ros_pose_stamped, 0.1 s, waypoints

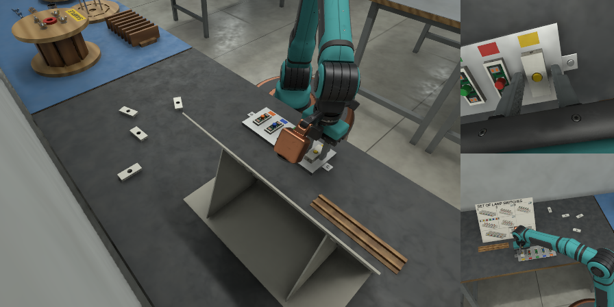R 491 536 32, 0 0 -100, -15 99 0, 38. Base. Camera 987 883 636, -35 -57 -74, -84 54 -1
pose: {position: {x: 0.4909, y: 0.5355, z: 0.0324}, orientation: {x: -0.075, y: 0.997, z: 0.000, w: 0.001}}
gripper: {position: 0.0376}
base: {forward: 0.0000, left: 0.0000, turn_left: 0.000}

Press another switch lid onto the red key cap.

pose: {position: {x: 0.4912, y: 0.5357, z: 0.0438}, orientation: {x: -0.073, y: 0.997, z: 0.000, w: 0.001}}
